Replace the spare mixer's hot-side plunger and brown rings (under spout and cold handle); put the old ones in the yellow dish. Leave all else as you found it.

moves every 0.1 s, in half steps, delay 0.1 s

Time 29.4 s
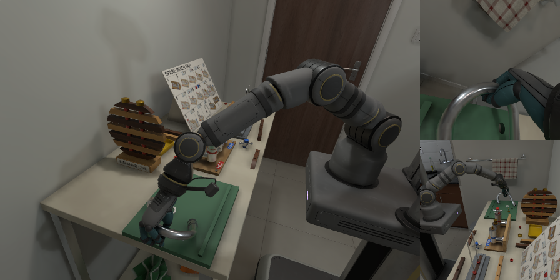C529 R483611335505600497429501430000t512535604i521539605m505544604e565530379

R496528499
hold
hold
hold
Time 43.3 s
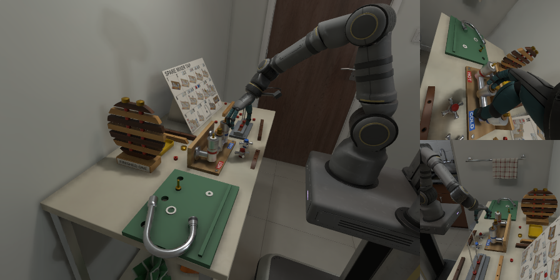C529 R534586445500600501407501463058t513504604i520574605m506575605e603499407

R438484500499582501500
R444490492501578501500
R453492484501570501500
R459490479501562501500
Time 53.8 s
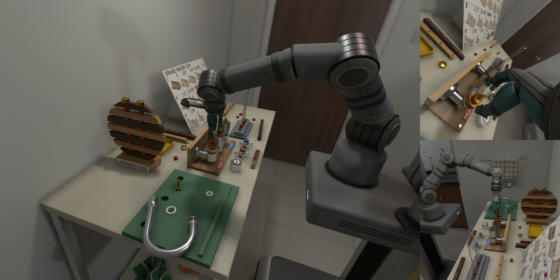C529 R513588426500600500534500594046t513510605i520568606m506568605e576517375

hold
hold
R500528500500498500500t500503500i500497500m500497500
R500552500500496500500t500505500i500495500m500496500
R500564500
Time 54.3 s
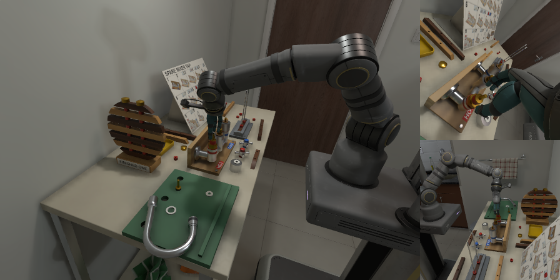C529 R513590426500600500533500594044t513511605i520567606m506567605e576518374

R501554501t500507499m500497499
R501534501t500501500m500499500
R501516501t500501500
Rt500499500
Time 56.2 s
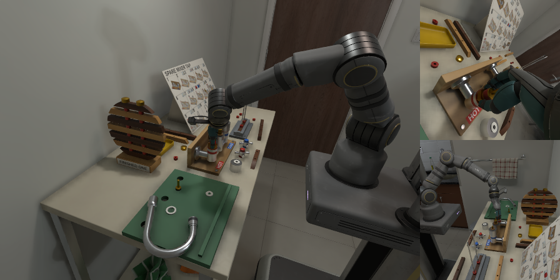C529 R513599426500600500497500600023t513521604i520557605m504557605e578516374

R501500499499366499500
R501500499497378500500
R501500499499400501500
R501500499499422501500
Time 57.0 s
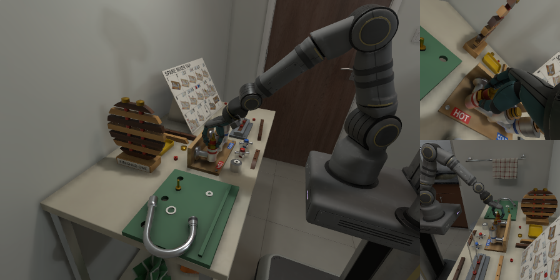C529 R513599426501600501408500539023t513522604i520557605m504557605e594501399

R501500501497448500500e524504587
R500500500497450500500
R500500500497448500500
R501500499496430499500
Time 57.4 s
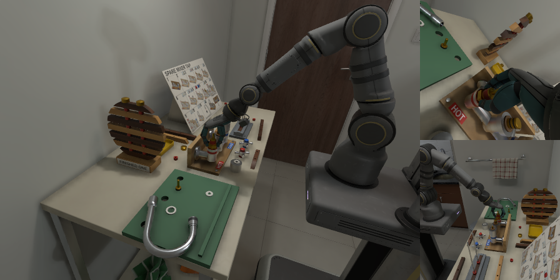C529 R513599426501600501401500514023t513522604i520557605m504557605e597501409

R501500499496404499500e522544626
R500498500494382500500
R500498500496372502500
R500498500496368502500
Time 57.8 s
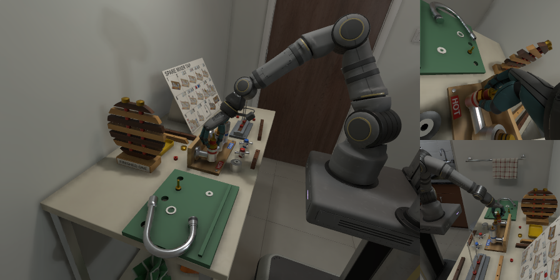C529 R513599426501600502412502453023t512522604i519557605m504557605e600510432

R500498500497366500500
R500498500497366500500
R501498501497366500500
R501498501499366499500
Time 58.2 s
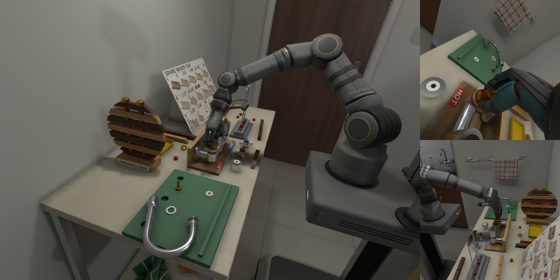C529 R513599426499600501468501405023t513521604i520557605m504556605e591525443

R501500501499368499500t502527490i499486496m501489496
R501500501500396497500
R501500501500438497500
hold
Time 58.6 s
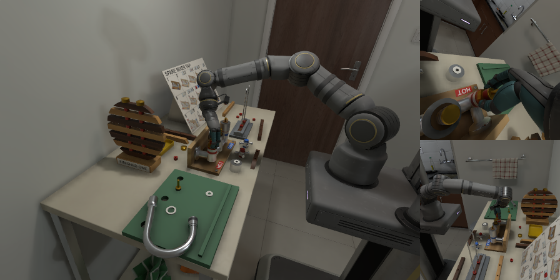C529 R513599426499600500526501403023t513521604i520557605m506557605e580534441

R501500501499492499500
hold
hold
hold
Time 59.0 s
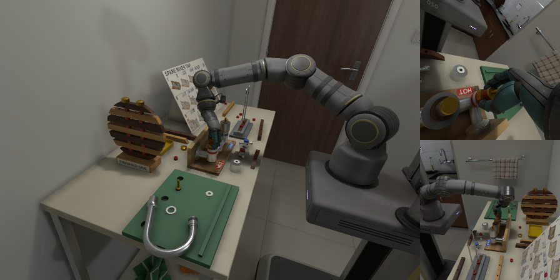C529 R513599426500600500532500405023t512521604i521556605m506557605e577537440

R500500500500498500500t502518495i498491497m499492497
Rt500504499i500498499m500498499
Rt500499500i500501500m500501500
R499500501500508500500t500499500i500501500m500501500
R499500501500544500500t500499500i500502500m500502500
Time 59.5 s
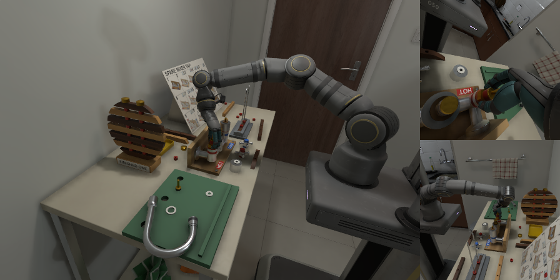C529 R513599426500600500532500405027t512519604i521558605m506558605e577537439

R501500501500586500500t500498500i500502500m500502500
R501498501500618500500t500495500i500505500m500505500
R501498501500632500500t501496500i500504500
R501498501500638500500t501498500m499502500
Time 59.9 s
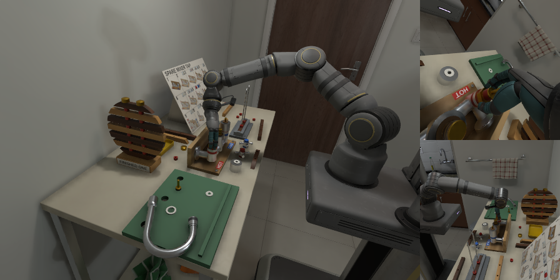C529 R512599426500600501488501401033t512516604i521561605m506562605e585530442

R501500501500640500500
R501500501499640501500t500501500i499500500
R501500501499636501500
R501502501500630500500
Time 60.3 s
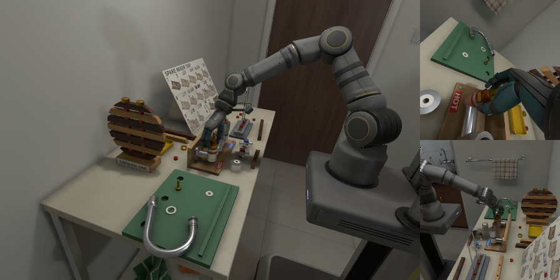C529 R513599426501600500421501438035t513515604i520563605m505563605e598515438

R503502503500624500500
R500500503501606501500
R497494503502584504500
R497492503502566504500e482480405
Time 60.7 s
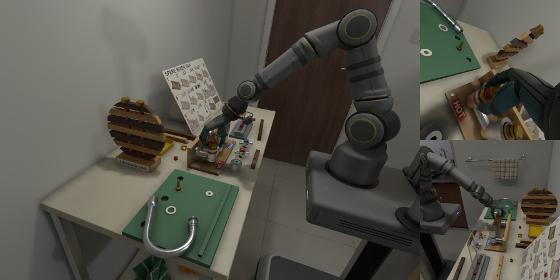C529 R513600426502600500400502501035t513516604i520563605m505563605e599504419

R499494501501556501500
R499496501500552500500
R499498501500554500500
R499496501500560500500e476506408
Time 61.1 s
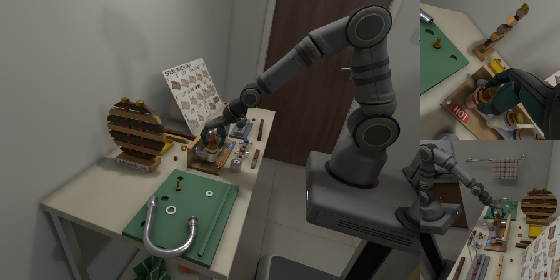C529 R513599426501600500405501533035t513516604i520563605m505563605e595501404

R499496501501564501500
R497494503501568501500e477518416
R497496503504578501500
R496496504503598500500
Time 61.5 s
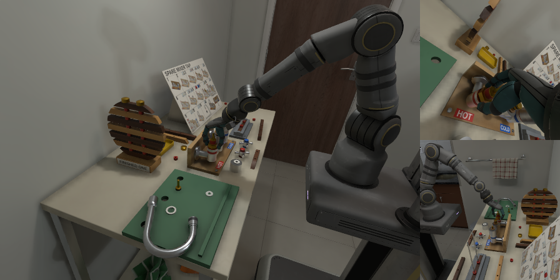C529 R513599426501600499423502564035t513516604i520563605m505563605e592502390

R497496503503618500500e451552414
R497496500501630501500
R500498500501636501500
R499502499501638501500
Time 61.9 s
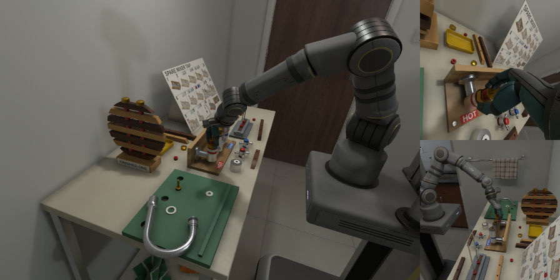C529 R513598426500600499477501597035t513516604i520563605m505563605e584510377

R500502500501638499500
R501502499501638499500
R504502498500620497500
R504502498499580499500
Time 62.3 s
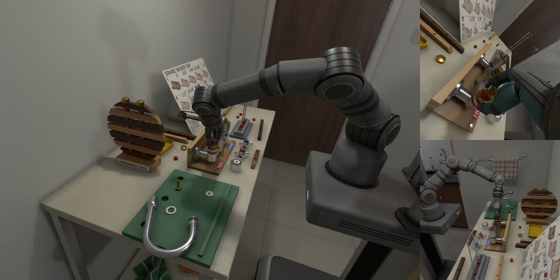C529 R512599426499600500552500585035t513516604i520563605m505563605e571523374

R503500500499540499500
hold
hold
hold
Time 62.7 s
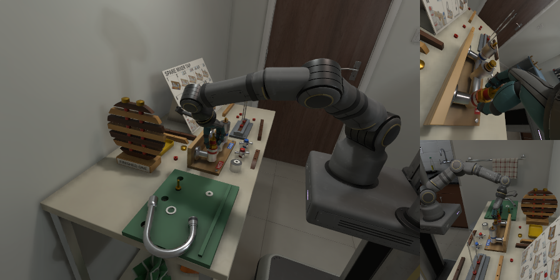C529 R513599426500600500572500569035t513516604i520563605m505563605e565530378

Rt500501500i500498500m500498500
Rt500504500i500495500m500495500
hold
Rt500504500i500495500m500495500
Rt500504500i500495500m500501500
Rt500501500i500499500m500499500
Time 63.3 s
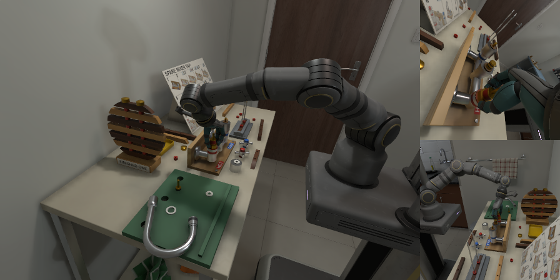C529 R513599426500600500572500569027t513519604i520558606m505559606e565530378

Rt501511498i499495499m500494498
Rt502520494i499490497m500488496
R499500501500498500500t502517495m500490496
R499500501500466500500t502518495i499489497m499489497
R500500503500422500500t502519494i499488497m499488496
R499498501500386500500t502522492i498487496
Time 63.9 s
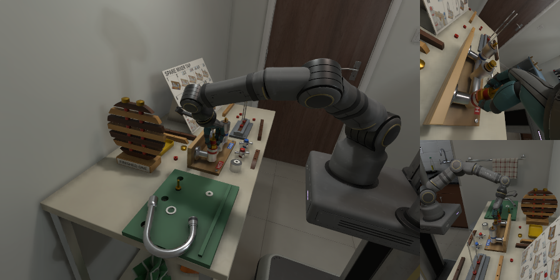C529 R513599426500600500570500572024t513522604i520557605m505558605e566529377

R499498501500368500500t503525491i498486496m500487495
R499500501500364500500t503526491m500487495
R499500501500362500500
R500500500500362500500t504526490
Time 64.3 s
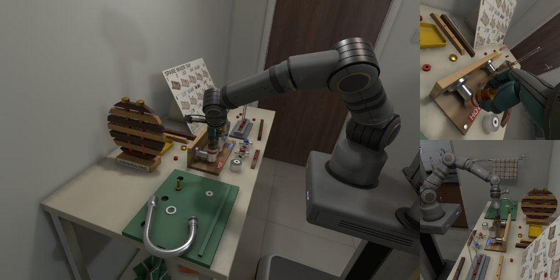C529 R513599426500600500510500599023t512521604i520556605m504557605e577517373

R499500499500364500500
R500500497497380500500
R500500497499402501500
R500502497499420501500
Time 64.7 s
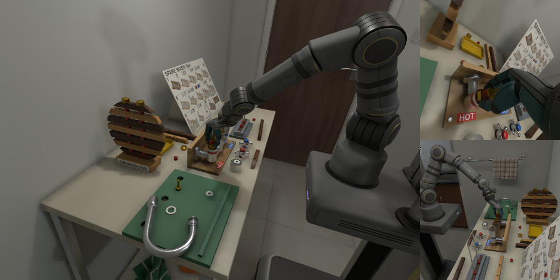C529 R513599426501600500434501575022t512522604i520556606m504557605e590504386

R500502497500428500500
R499502499500436500500
R499502499500442500500e522494588
R500502500499446499500
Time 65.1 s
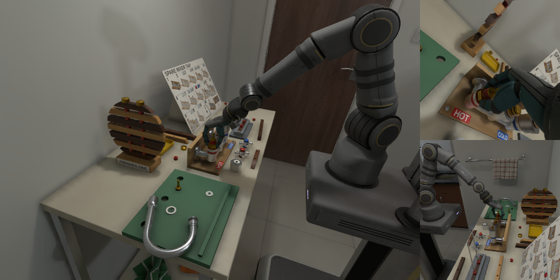C529 R513599426500600500409500542022t512522604i520557606m504557605e594501400

R500502500499448499500e522504585
R499502499499448499500
R500502497497440500500e521518593
R500502497496422499500
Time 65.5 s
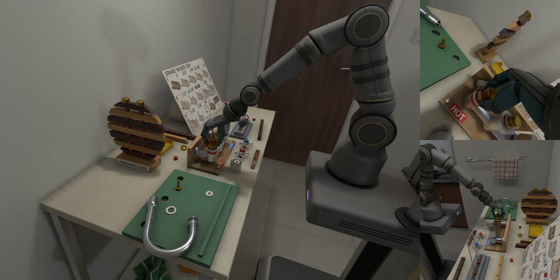C529 R513599426500600502401500514022t512522604i520557606m504557605e598502413

R500500497496402499500t504524491i498485495
R500500497496384499500
R499498499494372500500
R500498500494366500500
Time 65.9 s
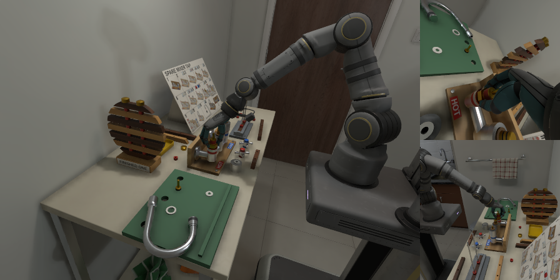C529 R513599426501600502405502468022t511522604i520556605m504557605e600507428

R501500499496362499500
R501500499497362500500
R503500500499362499500
R503500500499362499500
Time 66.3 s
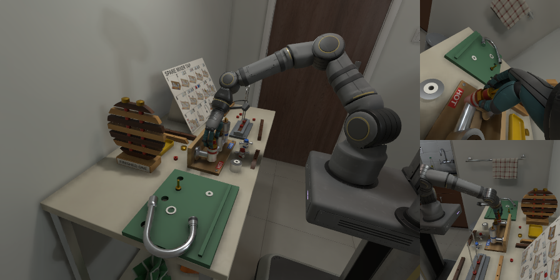C529 R512599426499600501463501407022t512521604i520556605m504556605e591526443

R503500500498370496500
R503500500498406496500
hold
hold
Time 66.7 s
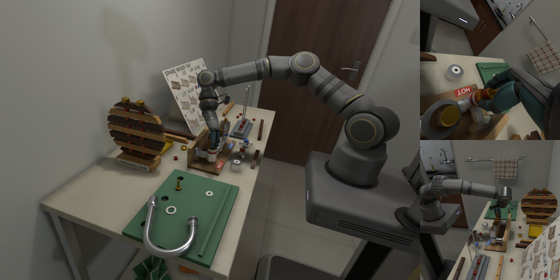C529 R512599426500600500528500404022t513521604i520556605m504556605e578537440

hold
hold
R501500501500500500500
hold
hold
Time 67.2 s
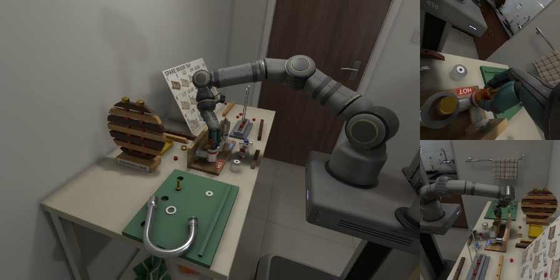C529 R512598426500600500532500405022t513521604i520556605m504556605e577537440

R501500501500500500500t502514497i499493498m500494498
R501500501500498500500t499500500i500499500m500499500
Rt500499500i500501500m500501500
R501502501500508500500t500499500i500502500m500502500
R501502501500546500500t500499500i500502500m500502500
R501500501500586500500t500498500i500503500m500503500
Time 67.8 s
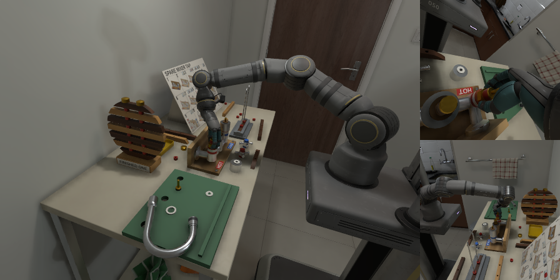C529 R512599426500600500532500405027t512519604i520558606m504558605e577537440

R501498501500618500500t501495500i500504500m500505500
R501498501499632501500t501497500m501503500
R501498501499638501500
R501498501499638501500
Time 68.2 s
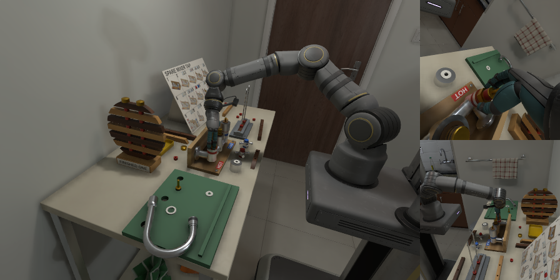C529 R512599426500600501469501405035t513515604i520562606m505562605e593524443

R501500501499638501500t500501500
R501500501500636500500
R501502501500630500500
R501502501500624500500
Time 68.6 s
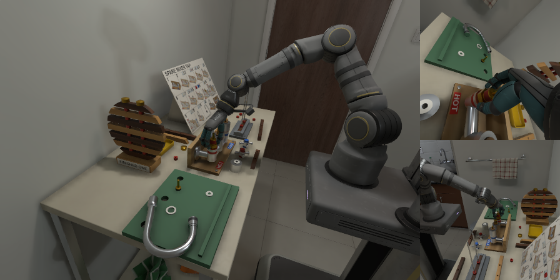C529 R513599426501600501411501454034t513516604i520562606m505562605e600509430

R500500503500606503500
R497494503500584503500
R497492503500566503500
R499494501501556501500e479488410
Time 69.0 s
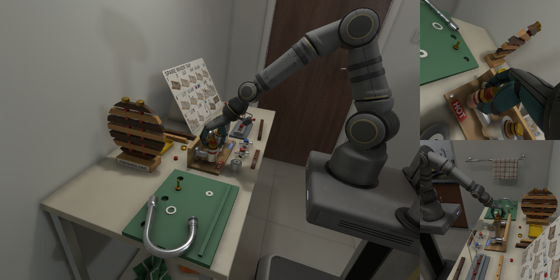C529 R513600426501600500400501506034t513516604i520562606m505562605e598503415

R499496501501554501500
R499498501501554501500
R499496501500560500500e476506408
R499496501501564501500
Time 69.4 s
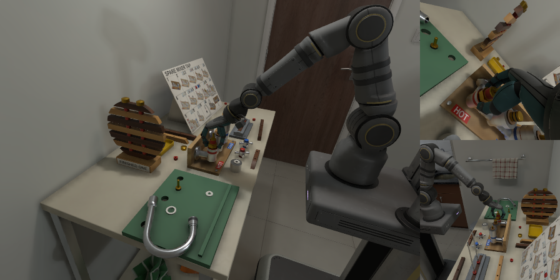C529 R513599426501600499407501536034t513516604i520562606m505563605e594501401

R497496503501568501500e477518416
R497496503503578500500
R496496504503598500500
R497496503503618500500
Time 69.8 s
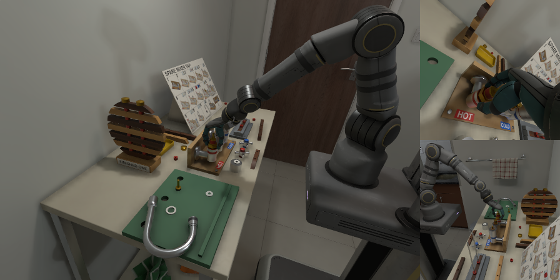C529 R513599426501600499427501568034t513516604i520562606m505563605e591503387

R499496501504630501500
R500498500501636501500
R499500499501638501500
R500502500500638500500
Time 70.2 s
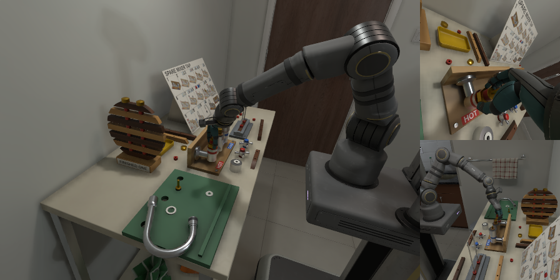C529 R513598426500600500496500600034t513516604i520562606m505563605e578516373

R501504499500636500500
R504504498499620499500
R503502497499580499500
hold
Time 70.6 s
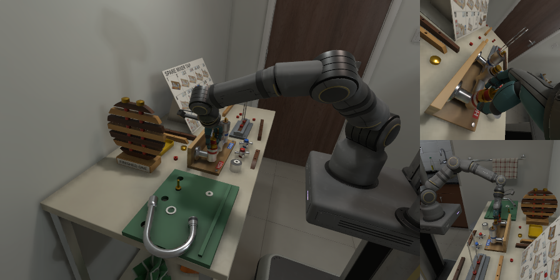C529 R512599426499600500564500577034t513516604i520562606m505563605e567529377

R501498501499514499500
hold
hold
Rt500502500i500498500m500498500
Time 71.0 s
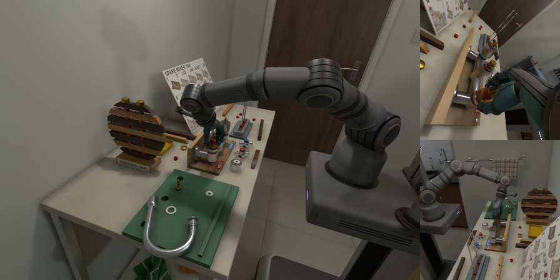C529 R513599426500600500572500569034t513516604i520562606m505563605e565530378

Rt500505500i500494500m500495500
Rm500495500
Rt500505500i500494500m500495500
Rt499500500i500498500m500499500
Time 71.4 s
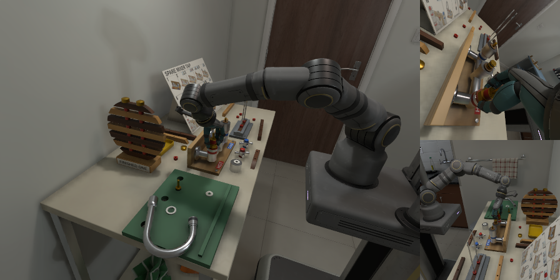C529 R513599426500600500572500569027t513519605i520558606m505559606e565530378

R500500500t500509498i499495499m500495498
Rt501519494i498491497m500491496
Rt503527490i498486495m500487494
R500500500500496500500t503525491
R500498503500466500500t503525491i498485495m499487495
R500498503500424500500
R500498503500388500500
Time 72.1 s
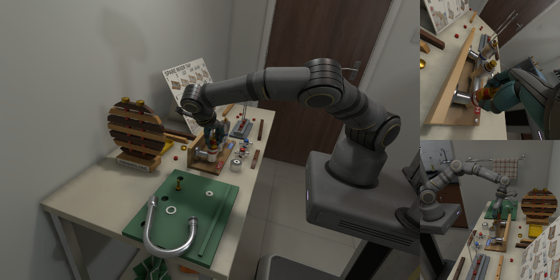C529 R513599426500600500566500575023t512522604i520556605m505557605e568527376

R500498503500370500500
R499498501500364500500
R499498501500362500500
R500498500500362500500
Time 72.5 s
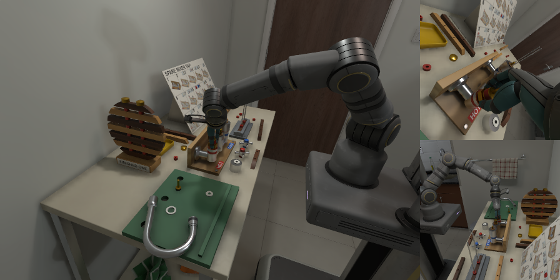C529 R513599426500600500501500600022t512522604i520556605m504556605e581514374

R500500500500362500500
R500500500500380500500
R499500499499402501500
R499500499499420501500
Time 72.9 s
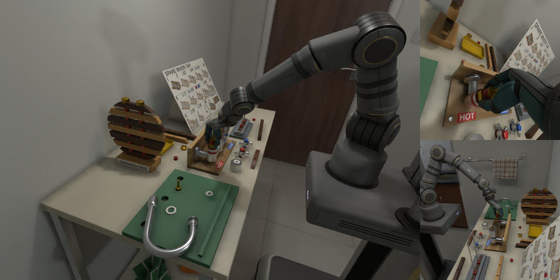C529 R513599426501600500433501575022t513522604i520556605m504556605e590504386

R499500499499430501500
R499500499500436500500
R499500499500442500500e523492584
R500500500500446500500
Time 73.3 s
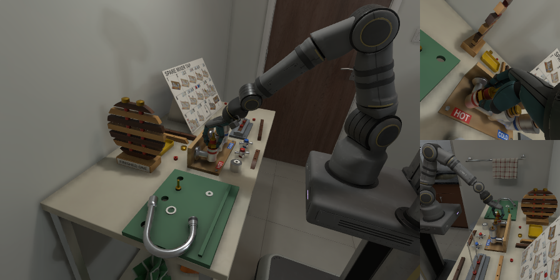C529 R513599426501600500409501542022t512522604i520557605m504556605e594501400

R500500500499448501500
R500500500497448500500e522508585
R500500497497440500500
R500500497497420500500
